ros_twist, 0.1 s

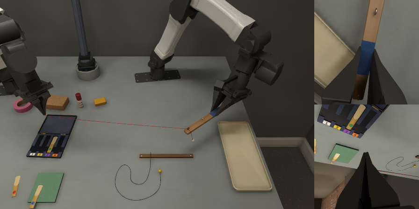R 357 -98 130, 32 23 -92, -56 83 1, 0. L 415 429 108, 15 -31 -94, -87 -49 2, 17. Camera 932 160 656, -72 11 -68, 16 99 0

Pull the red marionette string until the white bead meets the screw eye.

right_twist: {linear: {x: -0.025, y: -0.106, z: 0.007}, angular: {x: -0.02, y: -0.01, z: -0.01}}
right_gripper: {position: 0.000}
left_twist: {linear: {x: 0.000, y: 0.000, z: 0.000}, angular: {x: 0.00, y: 0.00, z: 0.00}}
left_gripper: {position: 0.007}
